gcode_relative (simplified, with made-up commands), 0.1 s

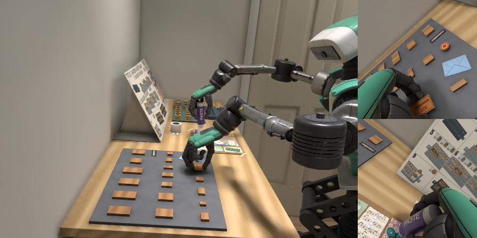R 602 -41 95, -5 2 -100, 92 39 -4, 24, tips 15 25 124, 24 65 125, 6 64 125, -10 42 58, -22 41 53. L 494 273 28, 0 2 -100, -92 -39 -1, 24, tips 15 -26 125, 23 -66 126, 6 -66 125, -10 -40 66, -21 -39 59. Base. Camera 220 1129 440, 36 -89 -28, -92 -39 6

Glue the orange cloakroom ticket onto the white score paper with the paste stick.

T1 G91 G1 X0.0 Y0.0 Z0.0 A0.0 B0.0 C0.0 S9.2
T2 G91 G1 X0.4 Y0.0 Z5.1 A0.0 B0.0 C0.0 S22.6
